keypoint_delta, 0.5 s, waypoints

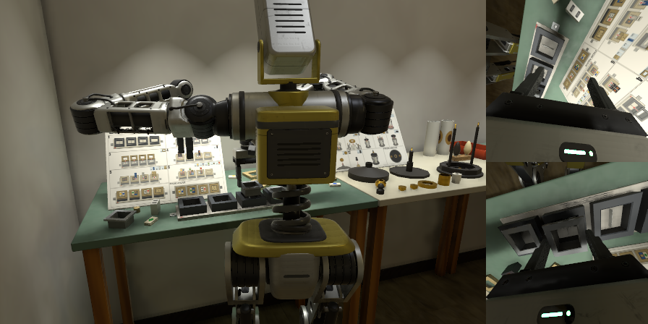R 20 344 1011, 0 100 0, -96 0 -27, 69. L -200 237 1020, 0 100 0, -47 0 88, 84. Base. Camera 429, 0 26 97, 100 2 0

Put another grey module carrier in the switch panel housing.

R500513500489499497511499503
